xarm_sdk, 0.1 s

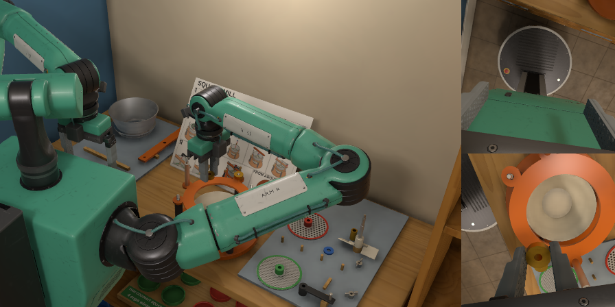R 430 -184 234, 0 0 -100, 97 -26 0, 26. L 225 18 347, 1 0 -100, 0 -100 0, 110. Base. Camera -575 -683 1108, 74 33 -58, 42 -91 3
right.set_servo_cartesian([430.5, -183.5, 234.1, -179.9, 0.2, 75.2])
right.set_gripper_position(204)
left.set_servo_cartesian([225.2, 18.4, 347.4, 179.9, -0.4, 0.1])
left.set_gripper_position(850)
base.move(0.0, 0.0, 0.0)

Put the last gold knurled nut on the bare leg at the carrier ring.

right.set_servo_cartesian([427.0, -134.4, 223.7, -179.8, 0.1, 83.9])
right.set_gripper_position(0)
left.set_servo_cartesian([225.3, 18.7, 347.2, 179.8, -0.4, 0.1])
base.move(0.0, 0.1, 0.0)
